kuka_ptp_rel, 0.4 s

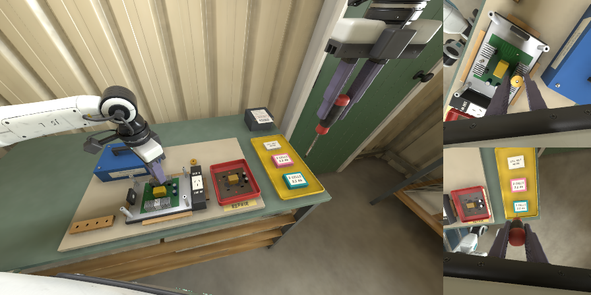R joints 118 35 -93 81 -69 107 -136, 485 -202 309, 0 0 -100, 8 -100 0, 29. L joints 89 60 -90 119 -91 90 -154, 396 256 84, 0 0 -100, 53 85 0, 30. Torso joints 375. Base. Head 8 45. Camera 151 11 496, 70 10 -71, 14 -99 0

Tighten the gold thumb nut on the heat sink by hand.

R: GRIP(0.0)
L: PTP_REL {A1 -0.23, A2 -0.02, A3 0.30, A4 -0.01, A5 -0.06, A6 0.14, A7 6.98}
L: GRIP(37.0)
